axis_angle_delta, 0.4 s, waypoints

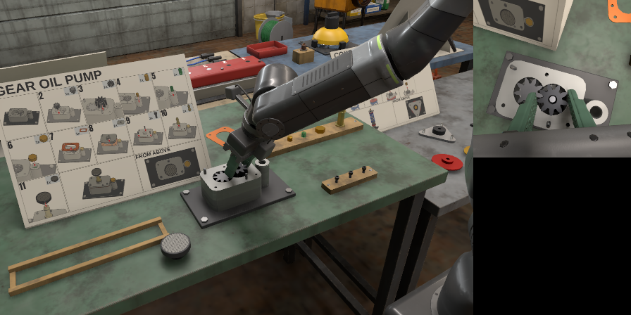R 503 249 921, 41 13 -90, 30 -95 0, 42. Camera -122 593 1401, 74 -40 -54, -49 -87 -3

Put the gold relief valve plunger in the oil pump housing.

position: 0.2 -0.5 0.6; rotation: -0.34 -0.91 -0.25 0.2; gripper: 5.4
